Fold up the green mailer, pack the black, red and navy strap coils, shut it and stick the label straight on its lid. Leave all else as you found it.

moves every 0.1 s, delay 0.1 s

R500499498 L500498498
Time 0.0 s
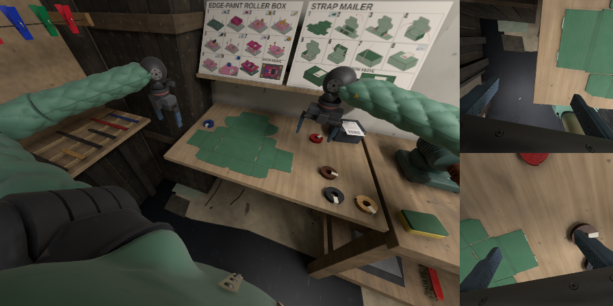C545 R587601371500600500587500450110e667563274 L432601396500600500587500450110e332564322 E530545

B497498504
B489492513
R500497498 B478484525
B467477537
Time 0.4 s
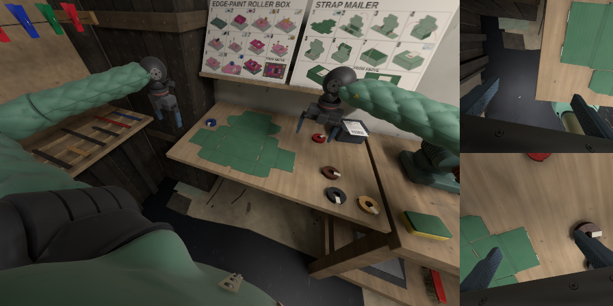C545 R587602370500600499587500450110e667562272 L432601395500600499587500450110e332564322 E530545

L500495494 B459471547
B452466554
B450464558
B448462560
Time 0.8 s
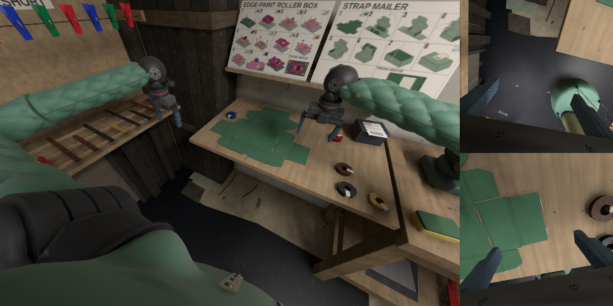C545 R587601371500600500587500450110e667563274 L432600396500600500587500450110e332564321 E530545

B451464558
B456468552
B463474543
B472480532
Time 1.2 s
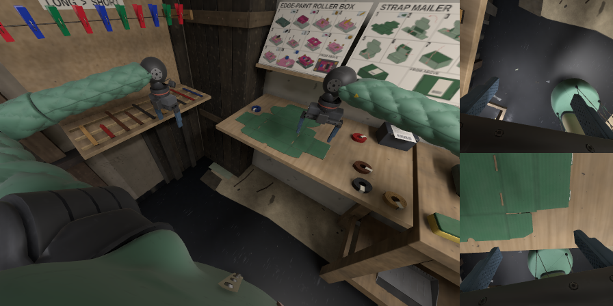C545 R587601372500600500587500450110e668563275 L433601397500600500587500450110e334564328 E530545

B483488520
hold
hold
hold
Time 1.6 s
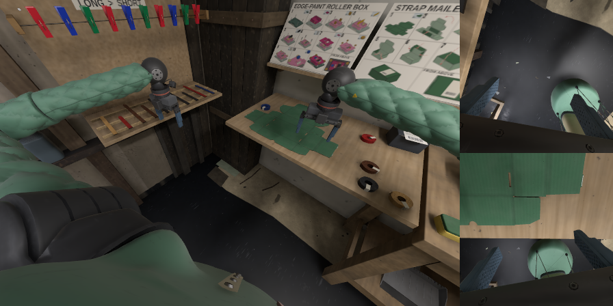C545 R587602373500600500587500450110e666563276 L433601398500600500587500450110e332563324 E530545

hold
hold
hold
hold
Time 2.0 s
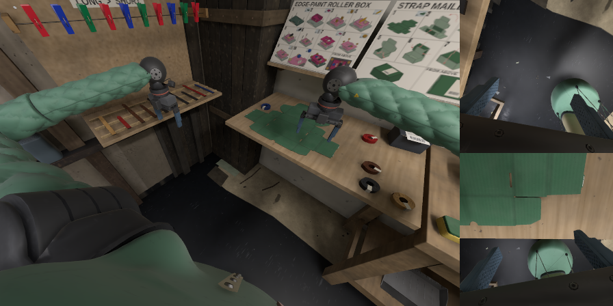C545 R587601371500600500587500450110e667563274 L432601396500600500587500450110e332564321 E530545

hold
hold
hold
hold
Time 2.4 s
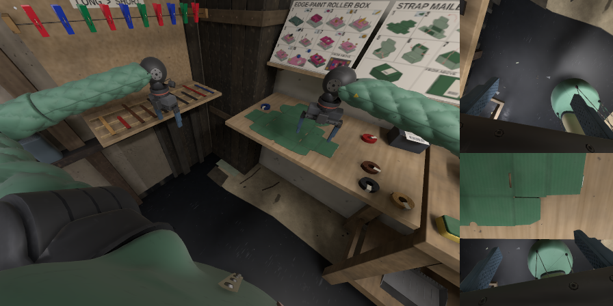C545 R587602372500600500587500450110e666563274 L432601396500600500587500450110e332564321 E530545

hold
Le504500506
hold
Le504502506
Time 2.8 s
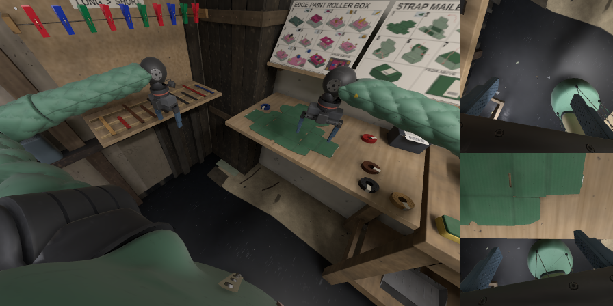C545 R587602372500600500587500450110e667563275 L432601396500600500587500450110e332565322 E530545

hold
Le503504505
Le503504505
Le503505505
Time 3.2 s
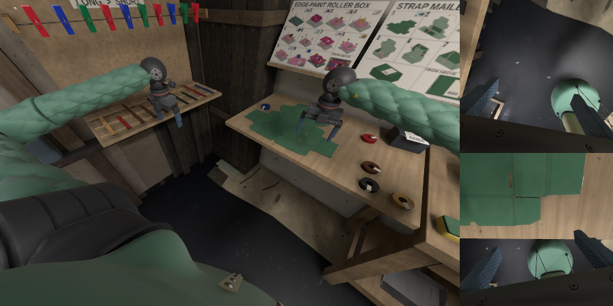C545 R587601372500600500587500450110e667563275 L432601396500600500587500450110e332568322 E530545

Le503503505
Le504506505
Le504506505
Le504506505
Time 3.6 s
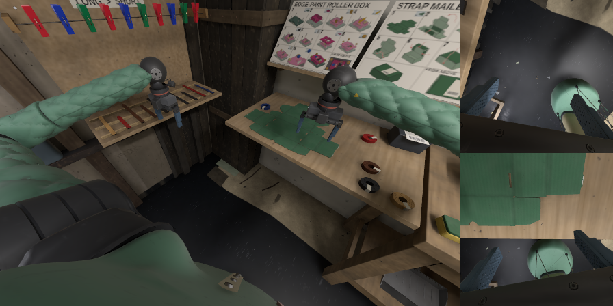C545 R587601372500600500587500450110e667563275 L432601396500600500587500450110e333573322 E530545

Le504507505
Le504507505
Le504508505
Le505510505
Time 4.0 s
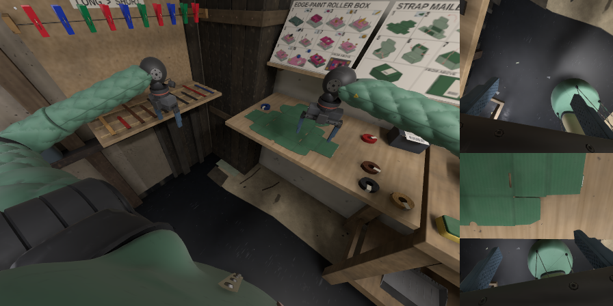C545 R587602372500600500587500450110e667563275 L432601396500600500587500450110e335579323 E530545

Le507513506
Le508515506
Le508516506
Le509517506
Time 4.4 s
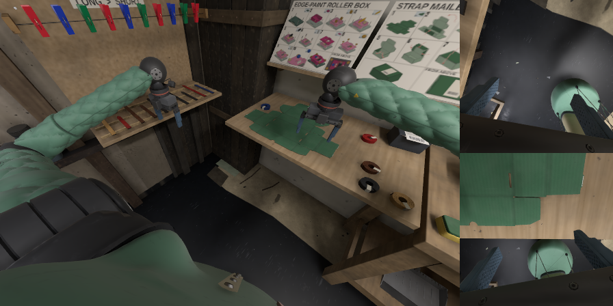C545 R587601372500600500587500450110e666563275 L432601396500600500587500450110e337588324 E530545

Le510518506
Le510517506
hold
hold
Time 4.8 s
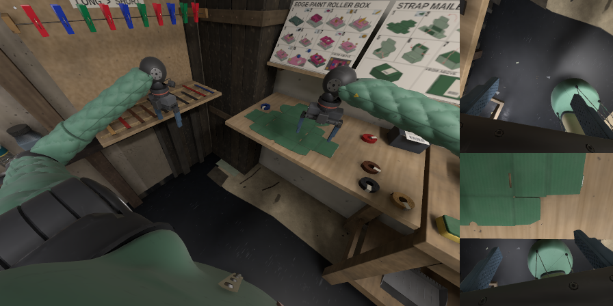C545 R587601372500600500587500450110e666562275 L432601396500600500587500450110e342597325 E530545

hold
hold
Re498498503
Re499484503
Re500473502
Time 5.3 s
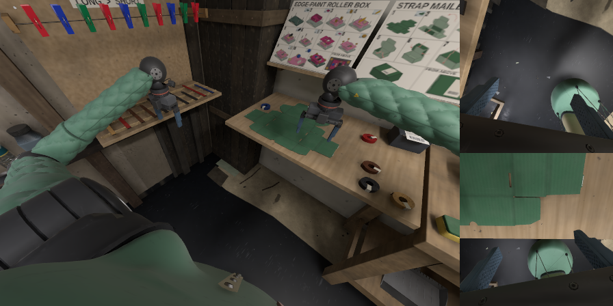C545 R587601372500600500587500450110e667562274 L432601396500600500587500450110e342598325 E530545

Re499470502 Le500496503
Re498469502
Re496470504
Re496471503
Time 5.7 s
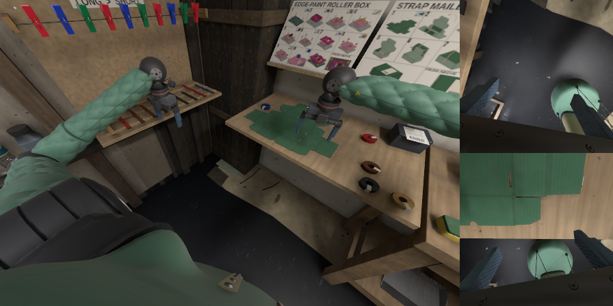C545 R587601372500600500587500450110e667548274 L432600396500600500587500450110e342597326 E530545

Re495469503
Re494472503
Re494478504
hold
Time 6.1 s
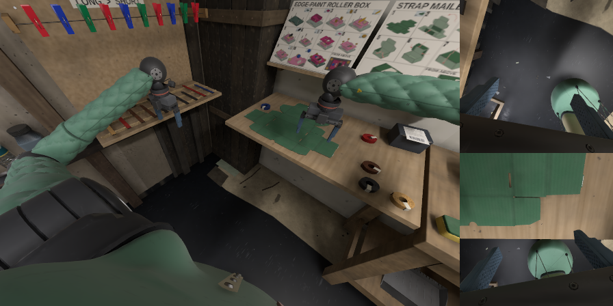C545 R587601372500600500587500450110e666535273 L432601396500600500587500450110e342598325 E530545

hold
hold
hold
hold
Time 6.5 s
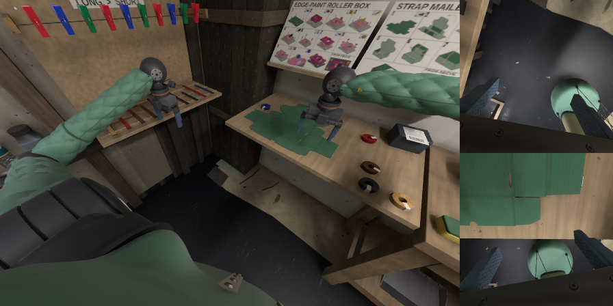C545 R587602372500600500587500450110e666533273 L432601396500600500587500450110e342598325 E530545

E498499
E481493
E452483
E418471
E393462
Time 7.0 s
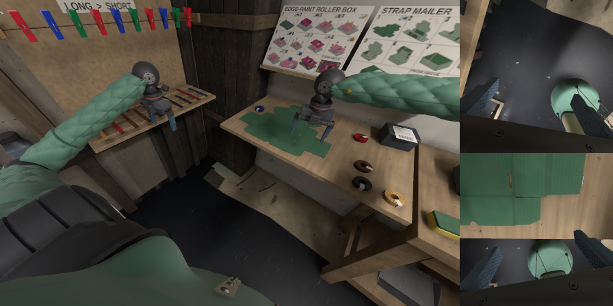C544 R577602377500600500590500456110e662533284 L421602391500600500590500456110e336599314 E526543

E384458
E396462
E426473
hold
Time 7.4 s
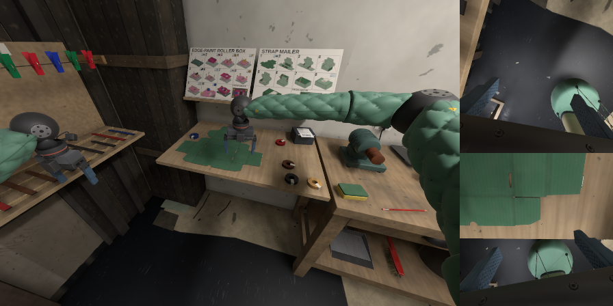C534 R503606393500600500600500500110e621537347 L357606338500600500600500500110e314603232 E500534

hold
hold
hold
hold
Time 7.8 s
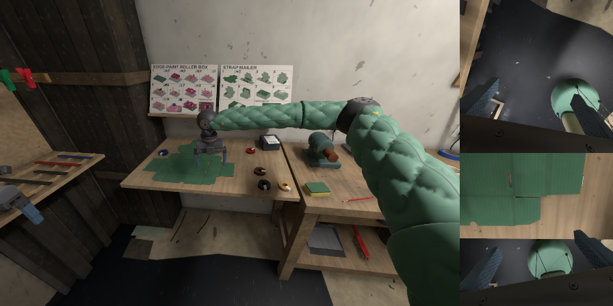C531 R479608392500600500599500514110e602539362 L342607316500600500599500514110e314604205 E492531

hold
R501499500500500500494 L502498501500500500496
R502499504 L504496510
R502500509500501500500 L506493520500501500500
R503500512500502501500 L508492525e484449517
